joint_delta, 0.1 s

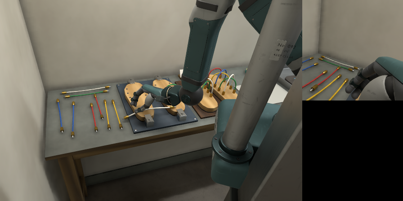R joints -71 44 135 -59 40, 194 482 66, -21 56 -80, 76 61 23, 22, tips 15 29 124, 21 65 126, 4 65 125. Torso joints 683. Base. Camera -436 279 612, 77 18 -61, 27 -96 6

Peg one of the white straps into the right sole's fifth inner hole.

R498509492500499500t500500500i500499499m500500500 B500500500
